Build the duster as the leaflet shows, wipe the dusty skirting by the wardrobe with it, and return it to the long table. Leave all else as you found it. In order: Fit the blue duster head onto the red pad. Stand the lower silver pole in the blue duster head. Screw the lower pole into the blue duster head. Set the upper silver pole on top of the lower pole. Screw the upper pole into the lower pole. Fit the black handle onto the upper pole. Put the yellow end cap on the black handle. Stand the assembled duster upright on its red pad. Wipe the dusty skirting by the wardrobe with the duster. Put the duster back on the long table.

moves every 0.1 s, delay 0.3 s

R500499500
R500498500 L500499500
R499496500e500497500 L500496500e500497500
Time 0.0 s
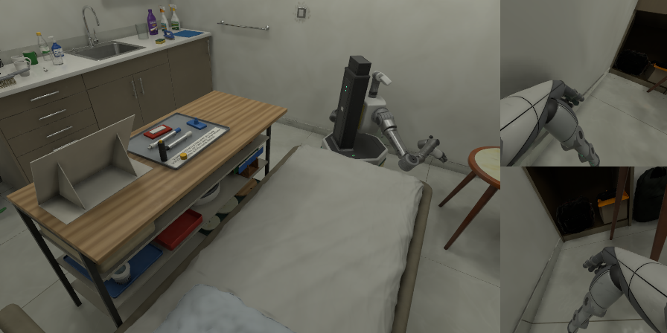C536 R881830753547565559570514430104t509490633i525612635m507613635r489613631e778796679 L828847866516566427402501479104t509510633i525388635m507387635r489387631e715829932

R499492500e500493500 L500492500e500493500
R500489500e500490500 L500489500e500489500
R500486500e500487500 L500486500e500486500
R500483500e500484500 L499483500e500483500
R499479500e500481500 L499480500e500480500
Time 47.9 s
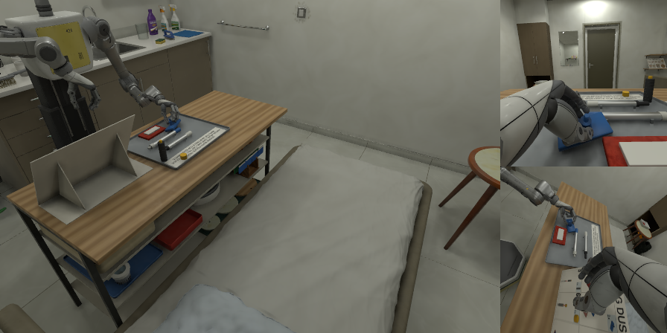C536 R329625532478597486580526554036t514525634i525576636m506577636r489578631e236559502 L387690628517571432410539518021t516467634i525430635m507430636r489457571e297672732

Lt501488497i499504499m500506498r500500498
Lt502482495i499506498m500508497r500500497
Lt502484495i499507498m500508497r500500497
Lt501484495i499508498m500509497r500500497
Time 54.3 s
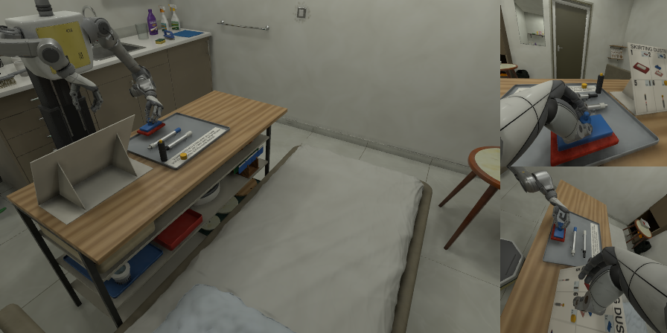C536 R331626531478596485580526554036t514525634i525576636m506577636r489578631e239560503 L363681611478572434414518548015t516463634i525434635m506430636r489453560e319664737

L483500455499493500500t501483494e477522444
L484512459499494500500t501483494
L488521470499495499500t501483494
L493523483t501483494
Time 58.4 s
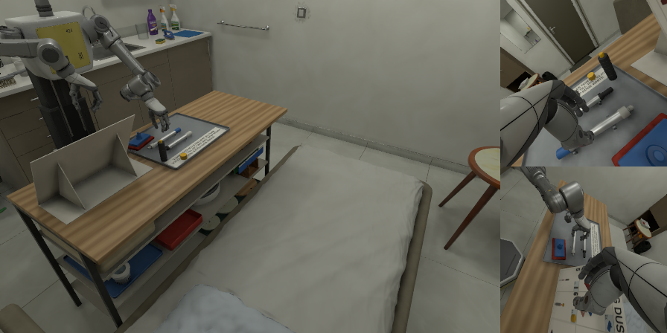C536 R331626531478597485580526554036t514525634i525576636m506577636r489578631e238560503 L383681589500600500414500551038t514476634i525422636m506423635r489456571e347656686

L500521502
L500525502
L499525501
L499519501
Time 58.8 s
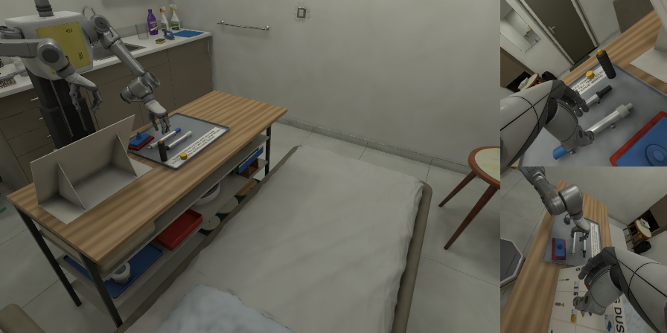C536 R331626530478597485580526554036t514525634i525576636m506577636r489578631e238560503 L383686589500600500414500551038t514476634i525422636m506423635r489456571e345657687

L499513501
L500506502
hold
L500499501
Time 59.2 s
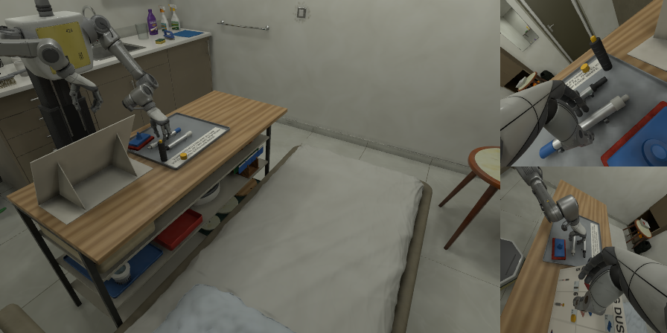C536 R331626530478597485580526554036t514525634i525576636m506577636r489578631e238560503 L383695589500600500414500551038t514476634i525422636m506423635r489456571e342660688

Lt500499500i500503500m500502500
Lt501496500i500506500m500506500
Lt501492500i500509500m500509500
Lt502490501i500506500
Lt501491501i500506500m500506500
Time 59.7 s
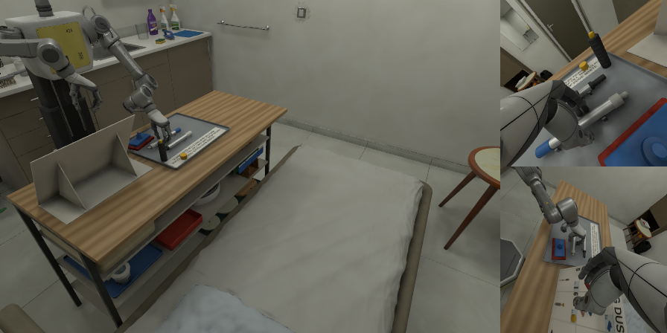C536 R331626530478597485580526554036t514525634i525576636m506577636r489578631e238560503 L383696589500600500414500551036t514476634i525424636m506424636r489456571e342660688

Lt501497500i500505500m500505500
Lt500495498i500504499m500503499
Lt502482494i499508497m500508496r500500498
Lt503473489i498511495m500511494r500500497
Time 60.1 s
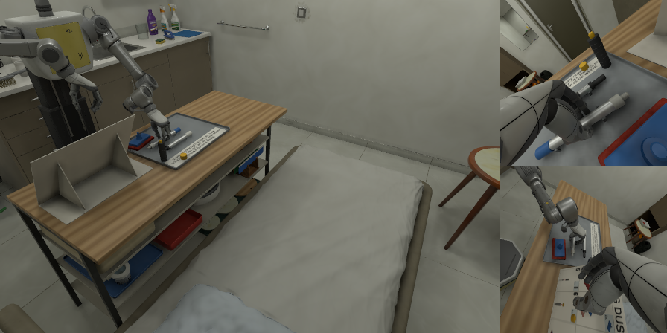C536 R331626530478597485580526554036t514525634i525576636m506577636r489578631e238560503 L383696589500600500414500551019t516467635i526432636m506432636r489456571e342660688

Lt503473490i498512496r500500497
Lt503471489i498514495m499513494r500500497
Lt503470487i497516494m499515492r500500497
Lt503470487r500500497
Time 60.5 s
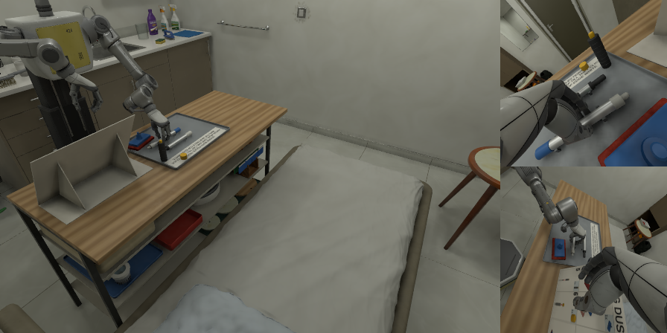C536 R331626530478597485580526554036t514525634i525576636m506577636r489578631e238560503 L383696589500600500414500551016t516465634i526433635m507433635r489456569e342660688

Lt503472488i497515494m499514493r500499497
L500494502t503472489r500499497
L499487502499500500500t503472488r500499497
L498476501496500502500t503471488m499515494r500499497e507495502
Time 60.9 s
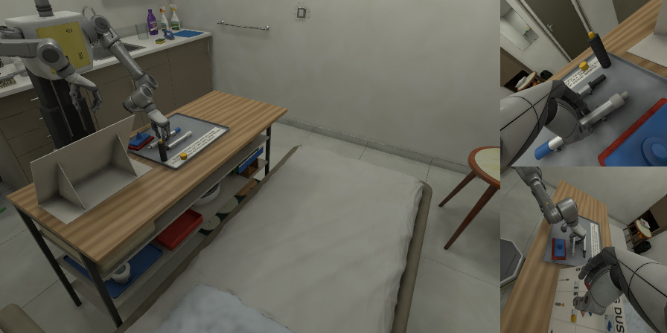C536 R331626530478597485580526554036t514525634i525576636m506577636r489578631e238560503 L383696589500600500414500551015t516465634i525433635m507433635r489456565e342660688

L497466499492500504500t503471488e507495503
L494460498488499506500t503471488r500499499e503498505
L492460498485498508500t502471488r500499499e499502506
L490462497483498508500t502472489i498515495m500514493e495504506
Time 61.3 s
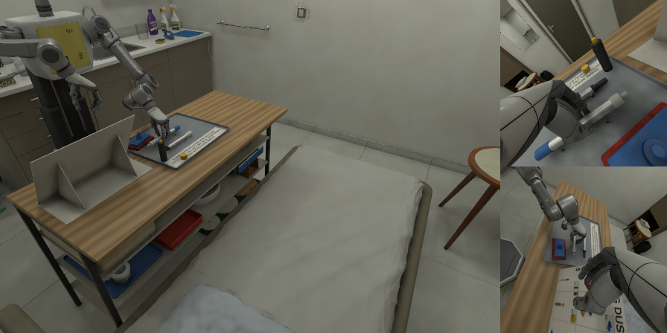C536 R331626530478597485580526554036t514525634i525576636m506577636r489578631e238560503 L383689589498600496414501551016t516465634i525433635m506433635r489455561e344658689

L489463497482498508500t502473489e492506506
L488467497482498509500t502473489e490507506
L487469498482499509500t502474490i498514495
L487472499482499509500t502474490m499513494
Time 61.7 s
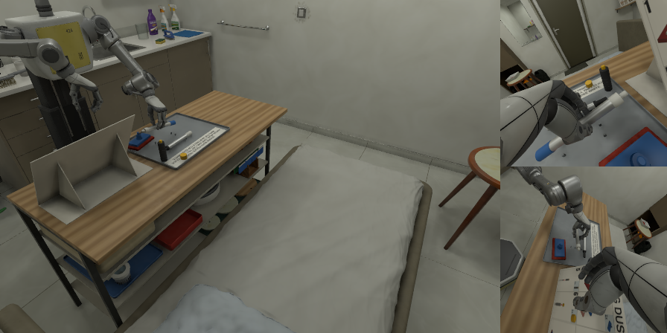C536 R331626530478597485580526554036t514525634i525576636m506577636r489578631e238560503 L379673586488596474412502548016t516465634i525433635m507433635r489454560e342660692

L488473500482498508500t502474490
L488476501482498508500t502475490
L488478502481498509500t501475490
L488480503481498509500t501475490
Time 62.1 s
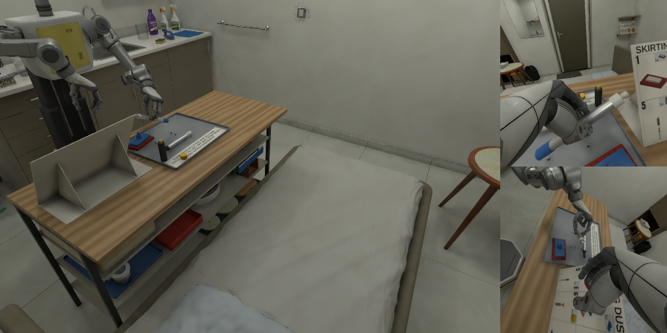C536 R331626530478597485580526554036t514525634i525576636m506577636r489578631e238560503 L373660584477583450411503546016t516465634i525433635m507433635r489454560e336664695

L489482503482498508500t501474490
L489485504482498508500t502474490
L489487505482499509500t502473489
L489490506482499509500t501474489e475510511
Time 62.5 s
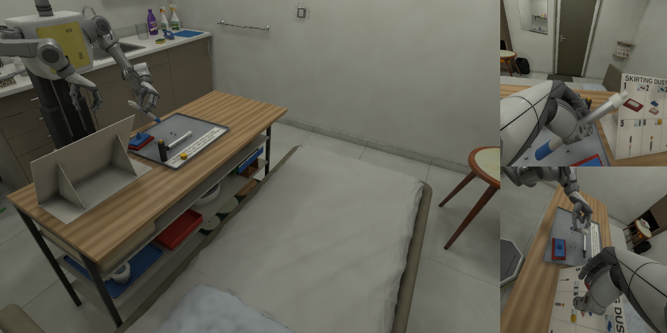C536 R331626531478597485580526554036t514525634i525576636m506577636r489578631e238560503 L368650584469564429409503542016t516465634i525433635m507433635r489454560e326669697

L489492506481498509500t501474489e480507517
R500499502 L489496507481498509500t501474489m499514493e477507517
L489500507482498508500t501473489e476506517
L488505506483498508500t502472489i498515495e477505517
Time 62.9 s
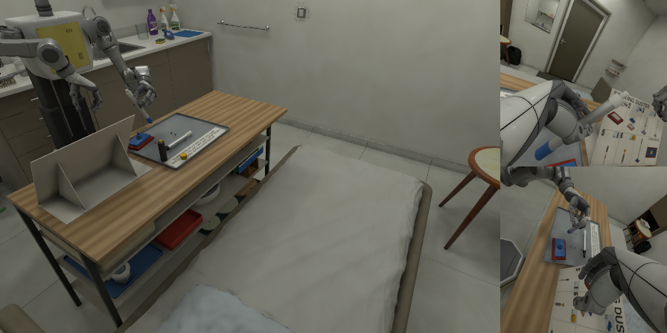C536 R331626530478597485580526554036t514525634i525576636m506577636r489578631e239560503 L363644584464539415408502539016t516465634i525433635m507433635r489454560e315674702

L487510505484499508500t502471488m499515493e477504515
L489513503487499506500t502470488e478504509
L491513501491499504500t502471488
L494509500t501471488
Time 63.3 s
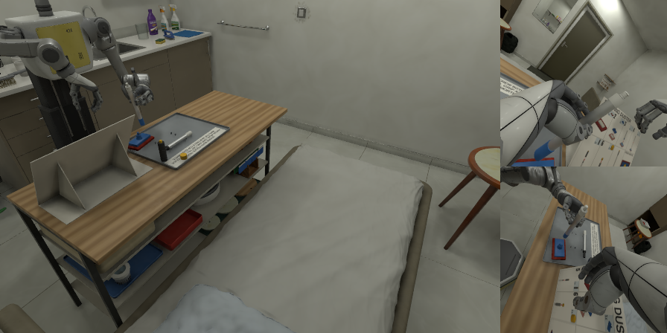C536 R331626531478597485580526554036t514525634i525576636m506577636r489578631e239560503 L358644586464512408407500537016t516465633i525433635m507434635r489454560e305676709

L497504501498500501500t501472489m499514493
Lt501472489
Lt501472489
L500499501t501473490
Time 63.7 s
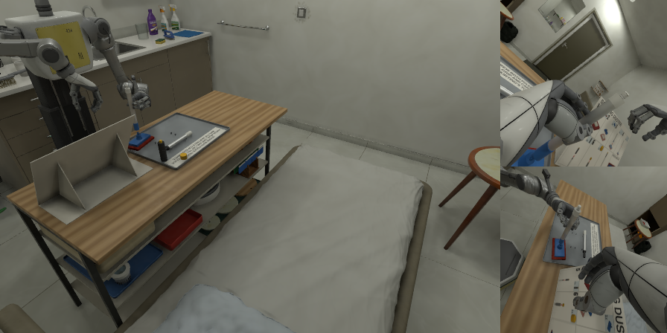C536 R331626531478597485580526554036t514525634i525576636m506577636r489578631e239560503 L355648586464500407407499536016t516465633i525433635m507434635r489454560e300677710

Lt501473490
Lt501472489i499514495
Lt501472489m499513494
Lt501473489i498513495
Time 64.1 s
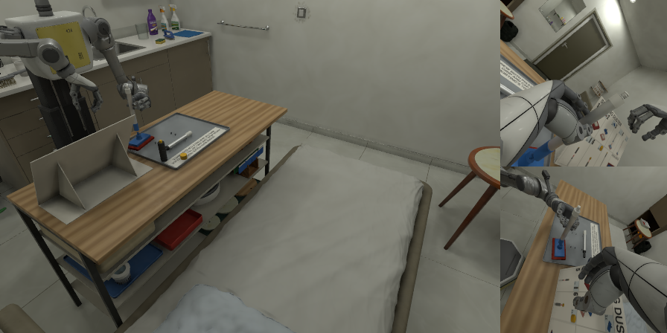C536 R331626531478597485580526554036t514525634i525576636m506577636r489578631e239560503 L355648586464499407407499536016t516465634i525433635m507434635r489454560e300677710

L499500501t501473489
L500500501500500499500t501473490
L500502501499500498500t501472489
L500503500498500498500t501471489i498514495m500514494
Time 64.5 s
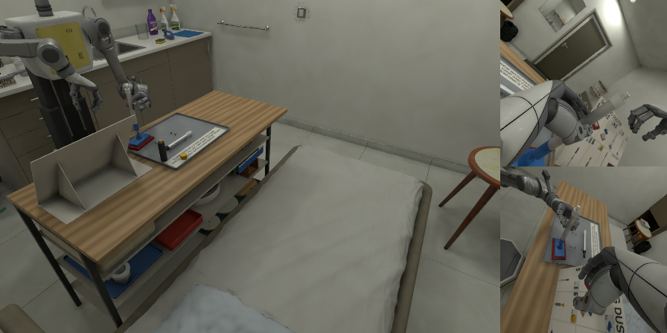C536 R331626531478597485580526554036t514525634i525576636m506577636r489578631e239560503 L355648586464499407407499536016t516465634i526434635m506434635r489454560e300677710

L500503500t501471489
L500503501t501471489
Lt501472489
L499501501t500472489
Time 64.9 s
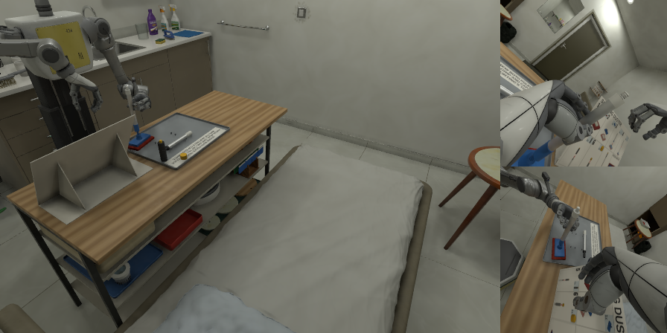C536 R331626531478597485580526554036t514525634i525576636m506577636r489578631e239560503 L356650586464499407407502536016t516465634i525433635m506434635r489454560e301676711

L499500501500500499500t500473489
Lt500473489i498513495m499513493
Lt500473490m499513494
Lt500474490
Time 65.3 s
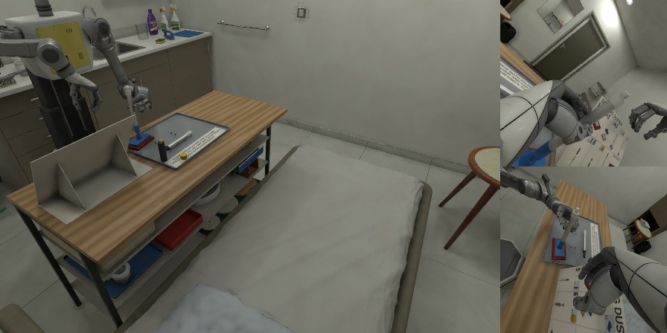C536 R331626531478597485580526554036t514525634i525576636m506577636r489578631e239560503 L356651586464498407407502536016t516465634i526433635m506434635r489454560e301676711

Lt500472489i498514495
Lt500471488m500514493
Lt500471488
Lt500471488
